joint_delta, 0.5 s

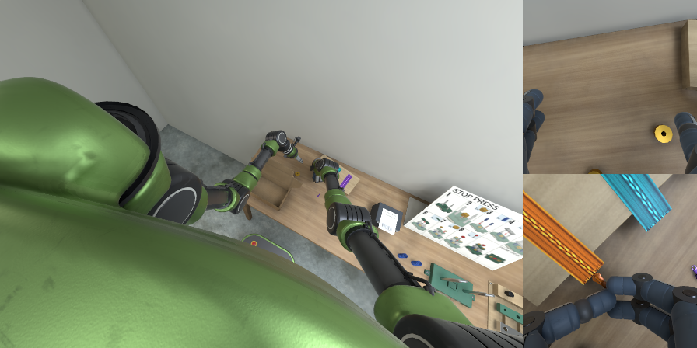R joints -18 32 31 15 -30 148, 630 -43 25, -2 -11 -99, -79 -60 9, 0, tips 0 -3 128, 12 6 132, -12 4 130. L joints -2 15 73 40 -73 59, 651 138 129, 50 0 -86, -23 -96 -13, 126, tips 0 75 145, 12 -74 147, -12 -74 146. Torso joints 796. Base. Camera 89 30 981, 38 21 -90, 48 -88 0

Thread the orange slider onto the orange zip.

R501507487504505495500t500502499i500496497m500498499 Lt500500500i500500500m500500500 B500500500
